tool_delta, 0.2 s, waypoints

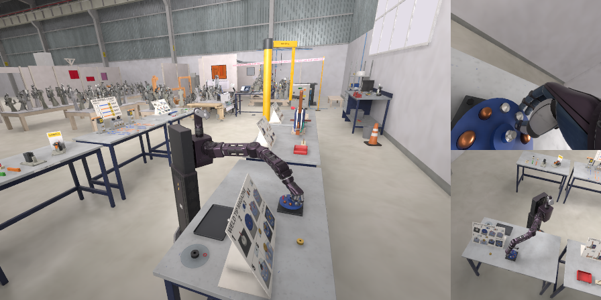R 360 680 977, 0 100 0, 66 0 -75, 17, tips 12 24 104, 21 54 106, 4 54 106, -9 36 47, -18 35 43. Base. Camera 743, -1 35 94, 100 4 0

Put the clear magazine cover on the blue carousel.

R500501477500500500505t501499500i499503500m500504500r500499505l500498504 B501500501
